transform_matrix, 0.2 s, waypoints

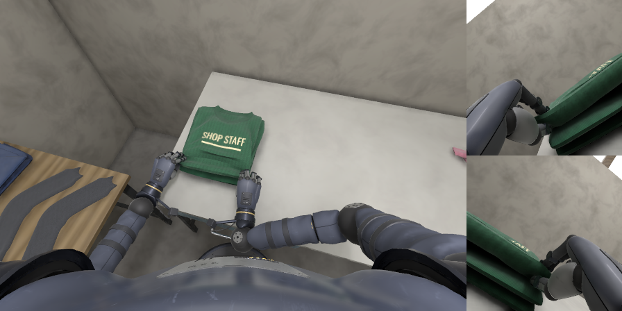R 420 -42 862, 81 -10 -57, 57 -7 82, 4, tips 22 33 125, 22 53 127, 8 51 128, -12 47 122, -28 49 109. L 485 193 862, 75 -33 -57, -52 23 -82, 3, tips 9 -34 125, 22 -51 126, 10 -54 129, -12 -47 122, -28 -49 110. Base. Head 0 60. Camera 116 0 1531, 50 0 -87, 0 -100 0
right matrix: 0.126 0.566 0.815 0.420 0.992 -0.072 -0.104 -0.042 0.000 0.821 -0.570 0.862; gripper: 0.004; thumb: 0.022 0.033 0.125; index: 0.022 0.053 0.127; middle: 0.008 0.051 0.128; ring: -0.012 0.047 0.122; little: -0.028 0.049 0.109
left matrix: -0.400 -0.524 0.752 0.485 -0.917 0.230 -0.326 0.193 -0.002 -0.820 -0.573 0.862; gripper: 0.003; thumb: 0.009 -0.034 0.125; index: 0.022 -0.051 0.126; middle: 0.010 -0.054 0.129; ring: -0.012 -0.047 0.122; little: -0.028 -0.049 0.110
base: 0.000 0.000 0.000
head: -0.002 1.048

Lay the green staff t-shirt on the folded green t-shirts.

right matrix: 0.126 0.566 0.815 0.420 0.992 -0.072 -0.103 -0.042 0.000 0.821 -0.571 0.862; gripper: 0.000; thumb: 0.017 0.041 0.121; index: 0.021 0.057 0.126; middle: 0.005 0.056 0.125; ring: -0.012 0.057 0.122; little: -0.029 0.063 0.110
left matrix: -0.403 -0.525 0.750 0.485 -0.915 0.233 -0.329 0.193 -0.003 -0.819 -0.574 0.863; gripper: 0.000; thumb: 0.015 -0.041 0.122; index: 0.021 -0.056 0.126; middle: 0.004 -0.056 0.125; ring: -0.013 -0.059 0.122; little: -0.030 -0.063 0.111
